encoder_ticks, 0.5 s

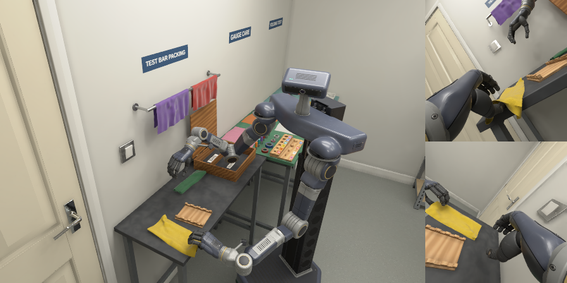R joints 51 41 -45 104 54 -72 -16, 553 -204 992, 32 19 -93, 80 47 38, 49, tips 15 15 125, 22 79 126, 4 79 125, -13 79 122, -28 82 110. L joints 5 20 9 59 96 -69 -104, 581 80 833, 49 -68 -54, -31 44 -84, 29, tips 15 -25 124, 21 -69 125, 4 -69 125, -13 -70 122, -27 -72 109. Torso joints 557. Base. Camera 901 944 1831, -36 -80 -48, -91 41 1
2632,2510,1538,3231,2665,1225,1862,49,15,15,125,22,79,126,4,79,125,-13,79,122,-28,82,110,2104,2275,2150,2722,3139,1267,866,29,15,-25,124,21,-69,125,4,-69,125,-13,-70,122,-27,-72,109,557,0,0,2048

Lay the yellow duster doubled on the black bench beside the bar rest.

2632,2510,1538,3231,2665,1225,1863,49,15,14,125,21,79,126,4,79,125,-13,79,122,-28,82,110,2107,2272,2153,2711,3143,1260,851,17,15,-31,124,21,-62,125,4,-62,125,-13,-61,122,-27,-63,109,557,0,0,2048
